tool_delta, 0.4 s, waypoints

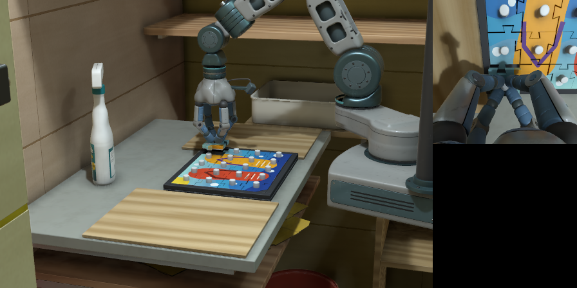R -10 553 1820, 0 100 0, -89 1 -45, 9, tips 0 -14 157, 13 0 157, 0 14 157, -15 0 157. Base. Camera 614, 0 30 95, 100 2 0

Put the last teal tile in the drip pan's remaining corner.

R500502519500500499491t500509496i490501495m501489494r512501494
